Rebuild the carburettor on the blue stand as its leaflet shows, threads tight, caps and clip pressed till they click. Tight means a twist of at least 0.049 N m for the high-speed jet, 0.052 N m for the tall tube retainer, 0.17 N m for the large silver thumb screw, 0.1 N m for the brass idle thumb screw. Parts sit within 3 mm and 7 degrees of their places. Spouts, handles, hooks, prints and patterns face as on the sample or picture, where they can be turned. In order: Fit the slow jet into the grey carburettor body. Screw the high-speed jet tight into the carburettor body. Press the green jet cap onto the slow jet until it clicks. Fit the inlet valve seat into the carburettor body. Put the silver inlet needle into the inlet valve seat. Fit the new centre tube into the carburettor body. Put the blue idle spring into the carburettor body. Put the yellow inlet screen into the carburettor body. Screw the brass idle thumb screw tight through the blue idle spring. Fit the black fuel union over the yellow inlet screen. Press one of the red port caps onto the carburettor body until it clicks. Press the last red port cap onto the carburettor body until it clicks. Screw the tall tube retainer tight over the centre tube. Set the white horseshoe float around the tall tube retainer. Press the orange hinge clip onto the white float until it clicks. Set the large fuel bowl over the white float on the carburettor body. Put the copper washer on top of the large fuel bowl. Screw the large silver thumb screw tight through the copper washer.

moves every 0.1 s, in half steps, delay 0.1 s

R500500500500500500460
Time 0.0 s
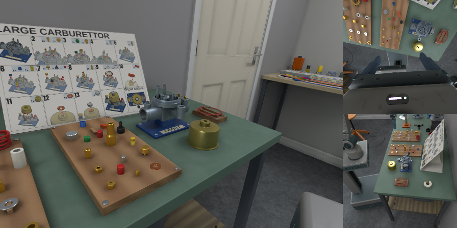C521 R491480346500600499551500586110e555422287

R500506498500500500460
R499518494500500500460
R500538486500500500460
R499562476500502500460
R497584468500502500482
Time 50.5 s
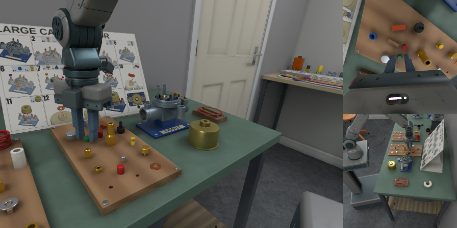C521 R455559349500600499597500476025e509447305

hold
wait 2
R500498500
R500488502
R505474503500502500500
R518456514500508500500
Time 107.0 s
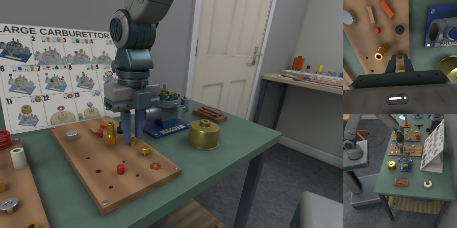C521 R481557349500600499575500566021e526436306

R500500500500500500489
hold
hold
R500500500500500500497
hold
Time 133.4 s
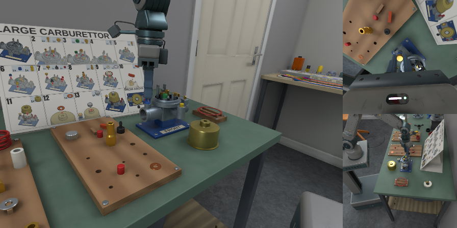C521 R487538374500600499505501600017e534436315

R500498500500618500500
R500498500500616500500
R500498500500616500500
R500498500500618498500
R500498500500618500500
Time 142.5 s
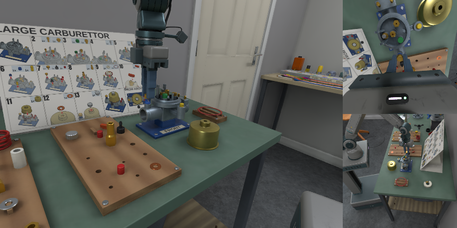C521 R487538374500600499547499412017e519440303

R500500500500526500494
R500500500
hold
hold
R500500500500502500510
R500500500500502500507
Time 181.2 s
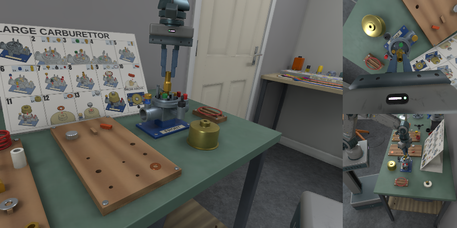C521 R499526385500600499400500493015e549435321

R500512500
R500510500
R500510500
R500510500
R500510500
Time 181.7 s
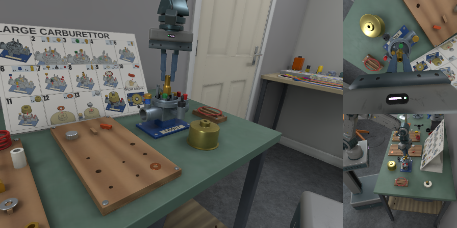C521 R498529385500600499400500493015e548436322

R500510500
R500500500
hold
hold
hold
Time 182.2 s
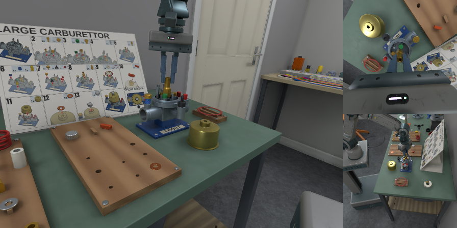C521 R499530385500600499400500493015e548436322

hold
hold
R500500500502546500500
R500500500502592500500
R500500500500616500500
R500500500500616500500
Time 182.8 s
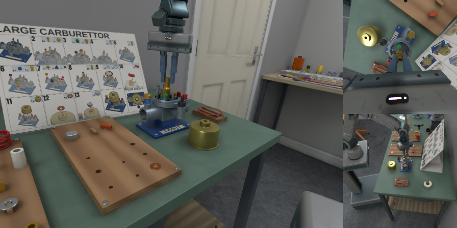C521 R499530385500600499406500533015e547435321

R500500500500616500500
R500500500500616500500
R500500500500616500500
R500500500500618500500
R500498500500618500500
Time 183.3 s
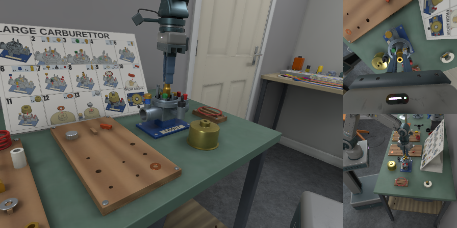C521 R499530385500600500480500598015e542435318

R500498500500616500500
R500498500500616500500
R500498500500616500500
R500498500500616500500
R500498500500616500500
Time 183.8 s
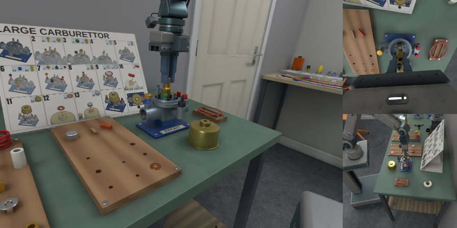C521 R499530385500600499574500568015e536435315

R500498500500616500500
R500498500500616500500
R500498500500616500500
R500498500500618500500
R500498500500618500500
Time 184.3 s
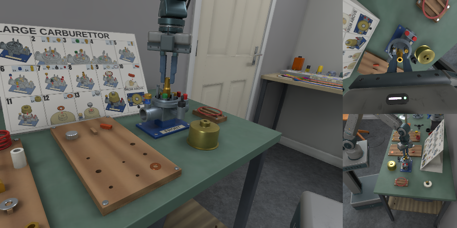C521 R499530385500600499596499472015e531436312

R500498500502616500500
R500498500502616500500
R500498500500616500500
R500498500500616500500
R500498500502616500500
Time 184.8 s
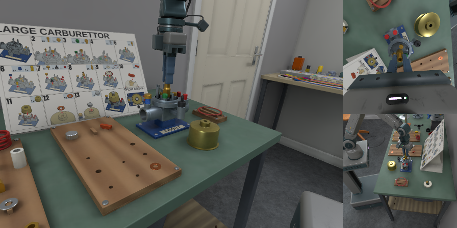C521 R499530385500600499525499403015e524438308

R500498500502616500500e463516483
R500498500500610500500
R500498500500570500500
R500498500502520500507
R500498500502458500500
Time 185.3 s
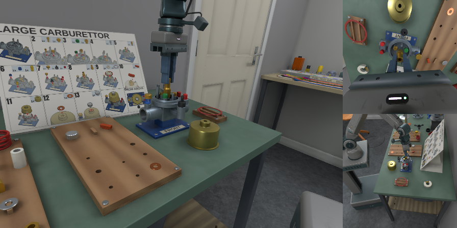C521 R499530385500600499446499416016e517442305

R500500498500412500500
R502500500498388500500
R502500500500382500500
R500500500500382500500
R500500500500382500500
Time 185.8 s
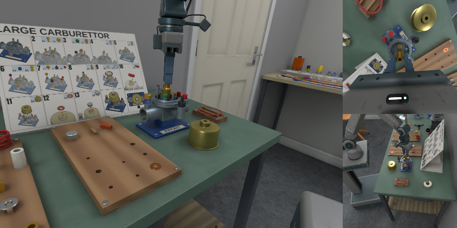C521 R498530385500600500534500406022e524438308

R500500500500382500500
R500500500500382500500
R502500500500384500500
R500500500500384500500
R500500500500382500500
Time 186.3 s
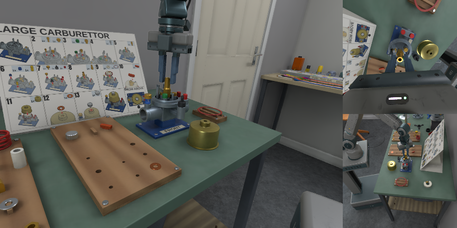C521 R499530385500600499596500472022e530437311

R500500500500382498500
R502500500500382498500
R500500500500382500500
R500500500500382500500
R500500500500384500500
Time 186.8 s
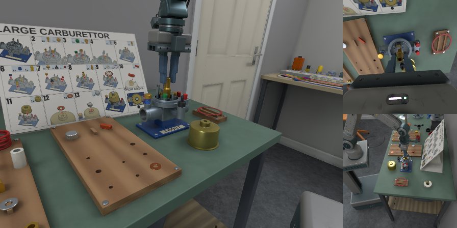C521 R499530385500600499573500569022e536435314

R500500500500384500500
R502500500500382500500
R500500500500382500500
R500500500500382500500
R500500500500382500500
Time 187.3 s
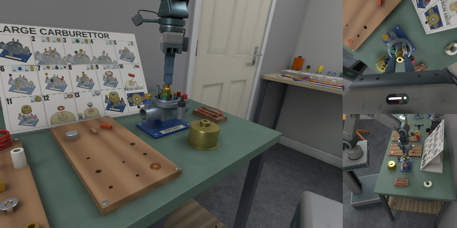C521 R499530385500600500478500597022e541435317

R500500500500382500500
R500500500500384500500
R500500502500384500500
R500500502500382500500
R500500500500390500500
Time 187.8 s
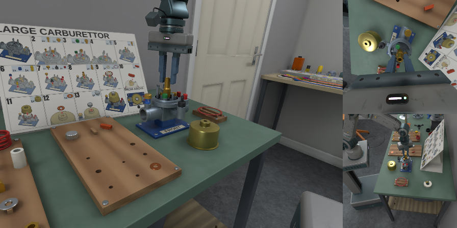C521 R499530385500600499405500530022e546435321

R500500500500428500500
hold
hold
R500500500500500500500
hold
R500500500500508500490
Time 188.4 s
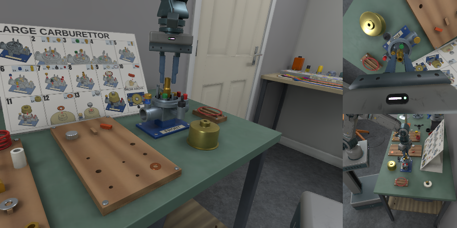C521 R499530385500600499401500488022e549436323

R500500500500546500500
R500500500500590500500
R500500500500612500500
R500500498500618500500
R500500498500618500500
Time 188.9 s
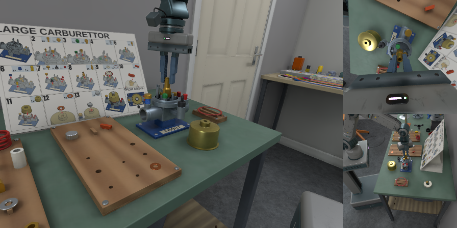C521 R499530385500600499418500557015e545435320

R500500500500618500500
R500500500500616500500
R500500500500618500500
R500498500500618500500
R500498500500618500500
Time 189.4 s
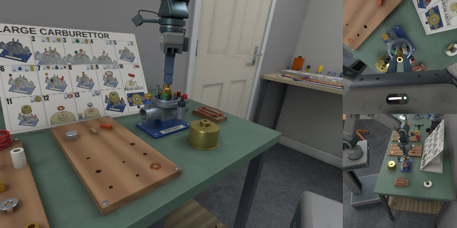C521 R499530385500600499497501600015e541435318

R500498500500618500500
R498498500500618500500
R498498500500618500500
R498498500500616500500e471504484
R498498500500616500500
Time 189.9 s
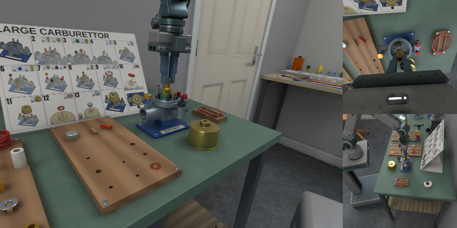C521 R499530385500600499590500544015e534436314

R500498500500618500500
R500498500500618500500
R500498500500618500500
R500498500500618500500
R500498500500618500500
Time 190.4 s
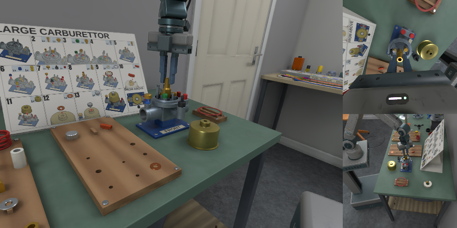C521 R498530385500600499589500454015e529437311

R500498500500618500500
R500498500500616500500
R500498500500616500500
R500498500500618500500
R500498500500618500500
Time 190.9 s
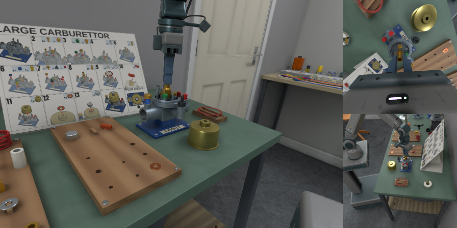C521 R498531385500600499505499400015e523439308

R500498500500610500500
R500498500500572500500
R500498500500522500510
R500498500500458500507
R502498498500410500500
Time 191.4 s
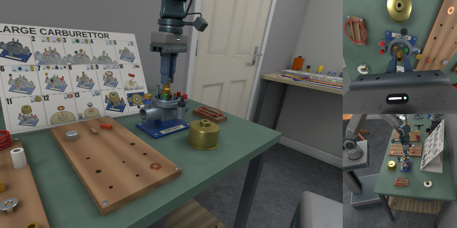C521 R498530385500600499449499414024e517442305

R502500500500386498500
R502500500500382500500
R500500500500382500500
R500500500500384500500
R500500500500384500500
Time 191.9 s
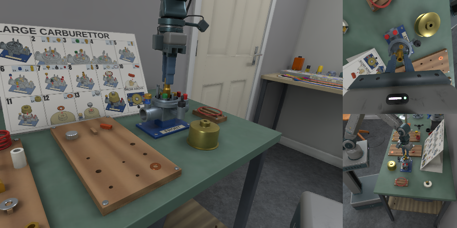C521 R499530385500600499544499410022e524438308

R500500500500382500500
R502500500500382500500
R500500498500382500500
R500500500500382500500
R500500500500382500500
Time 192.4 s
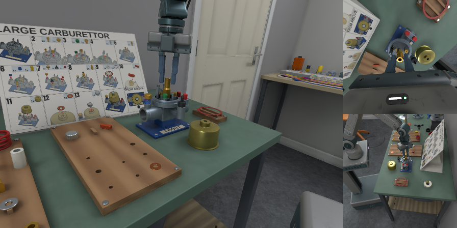C521 R498530385500600500600500493022e531436312

R500500500500384500500
R500500500500384498500
R502500500500382498500
R500500500500382500500
R500500500500382500500
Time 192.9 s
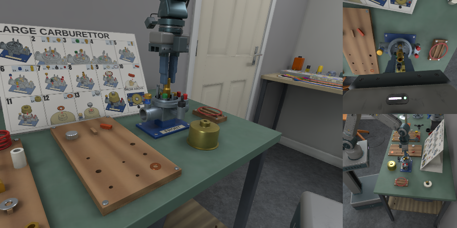C521 R499530385500600499557500582022e537435315

R500500500500382500500
R500500502500382500500
R500500502500384500500
R500500500500384500500
R500500500500382500500
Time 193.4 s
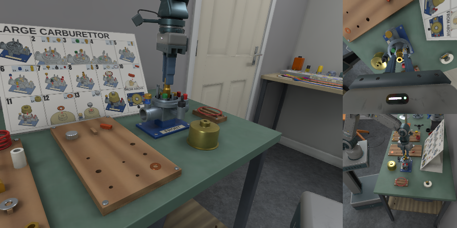C521 R499530385500600500458500591022e542435318

R502500500500382500500
R500500500500382500500
R500500500500382500500
R500500500500390500500e512502510
R500500500500428500500
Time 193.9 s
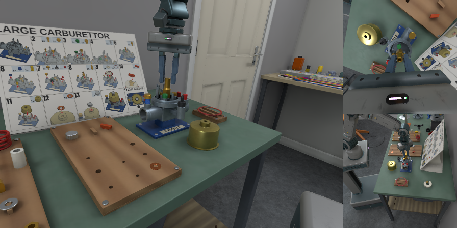C521 R499530385500600499400500510022e548436322

hold
hold
hold
R500500500500546500490
R500500500500592500500
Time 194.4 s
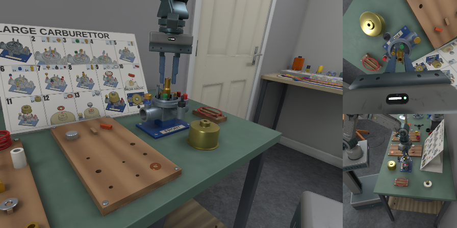C521 R499530385500600499400500490021e549436323

R500500500500616500500
R500500500500618500500
R500500500500618500496
R500500500500618500500
R500498500500618500500
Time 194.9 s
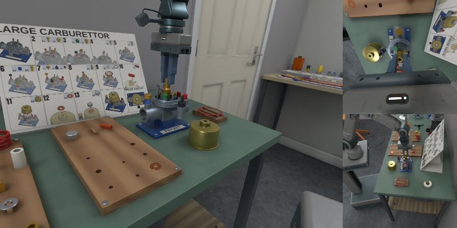C521 R499530385500600499439501579016e544435319

R500498500500618500500
R500498500500618500500
R500498500500618500500
R500498500500618500500
R500498500500618500500
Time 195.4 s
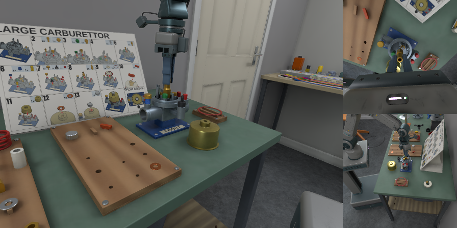C521 R499531385500600499538501593016e539435316

R500498500500618500500
R500498500500618500500
R500498500500616500500
R500498500500616500500
R500498500500618500500
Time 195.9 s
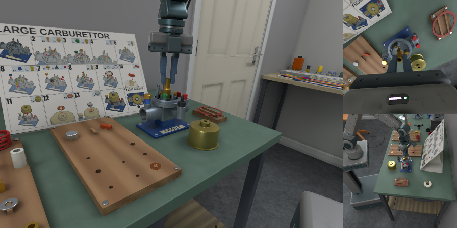C521 R499531385500600499599500515016e533436313

R500498500500618500500
R500498500500618500500
R500498500500618500500
R500498500500618500500
R500498500502618500500
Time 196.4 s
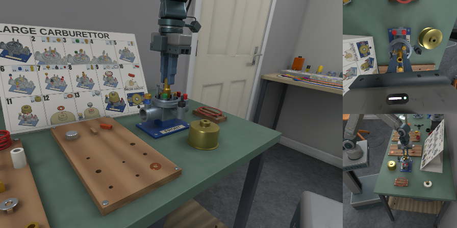C521 R498531385500600499554499416016e526438309

R500498500502616500500
R500498500500616500500
R500498500500618500500
R500498500500610500500
R500498500500572500500
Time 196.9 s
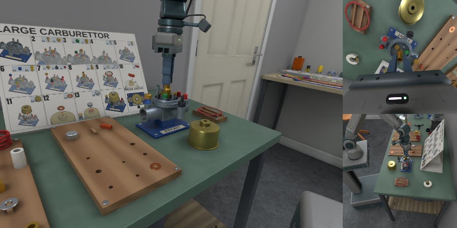C521 R498531385500600499456499410016e518441306

R500498500500522500510
R500498500500458500506
R500498500500410500500
R502500500500388500500
R502500500500384500500
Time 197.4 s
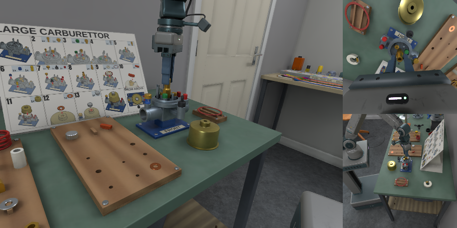C521 R498531385500600499483499401022e520440306

R500500498500382500500
R500500500500382500500
R500500500500382500500
R500500500500382500500
R502500500500382500500
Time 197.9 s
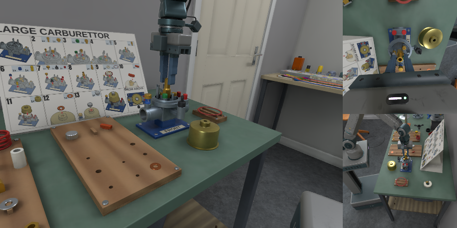C521 R498531385500600499583500444022e529437311

R502500500500382500500
R500500500500382500500
R500500500500384500500
R500500500500384500500
R502500500500382500500
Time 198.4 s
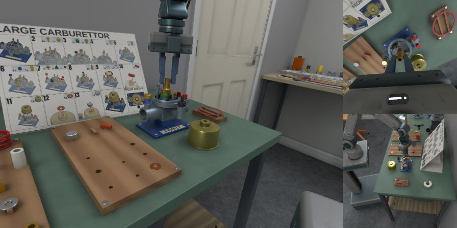C521 R499531385500600499594500533022e534436313

R500500500500382498500
R500500500500382498500
R500500500500382500500
R502500500500382500500
R500498500500384500500e515500508
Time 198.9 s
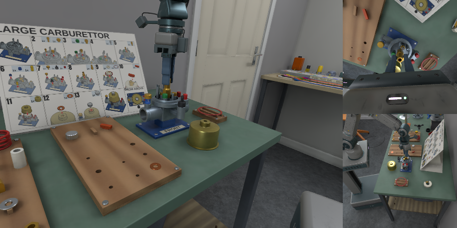C521 R499531385500600499519501598022e539435317

R498500500500384500500
R500500500500382500500
R502500502500382500500
R500500500500382500500
R498500500500382500500
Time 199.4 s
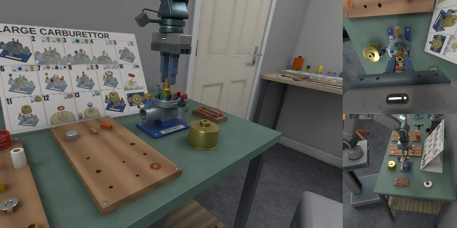C521 R499530385500600500425501566022e544435319

R500500500500382500500
R500500500500390500500
R500500500500430500500
R500500500500472500500
hold
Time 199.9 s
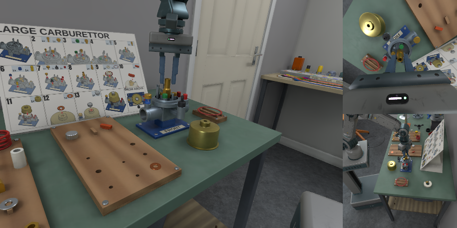C521 R499530385500600500401500489022e549436323

hold
R500500500500546500491
R500500500500592500500
R500500500500616500500
R500500500500618500500
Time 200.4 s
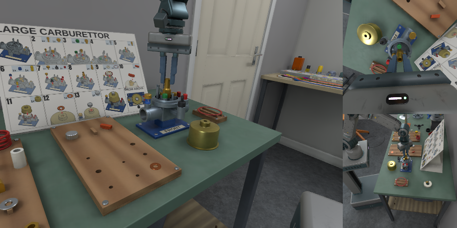C521 R499531385500600500404500528016e547436322

R500500500500618500496
R500500500500618500500
R500500500500618500500
R500500500500618500500
R500500500500618500500
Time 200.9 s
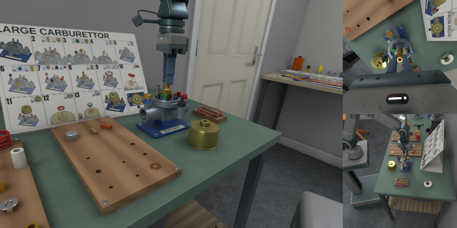C521 R499531385500600499476501597016e542435318

R500500500500618500500
R500500500500618500500
R500500500500618500500
R500500500502616500500
R500500500502616500500
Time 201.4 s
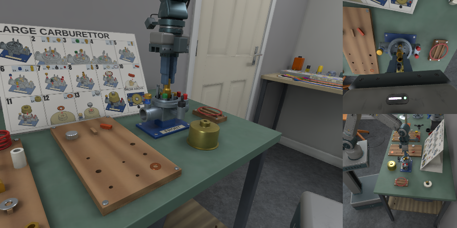C521 R499531385500600499572501569016e537436315

R500500500500618500500
R500500500500618500500
R500500500500618500500
R500500500500618500500
R500500500500618500500
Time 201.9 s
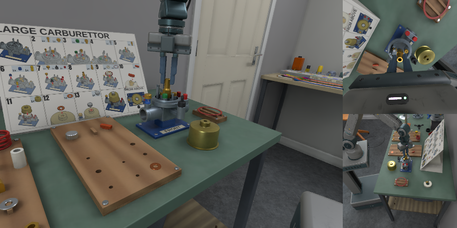C521 R499531385500600499596500473016e531436312

R500500500502618500500
R500500500502616500500e467510482
R500500500500616500500
R500498500500618500500
R500498500500618500500
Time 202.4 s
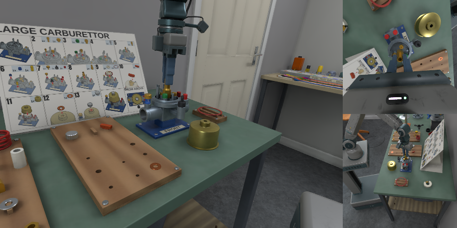C521 R498531385500600499526499403016e524439308

R500498500500618500500
R500498500500610500500
R500498500500572500500
R500500500500496500510
R502500500500472500506
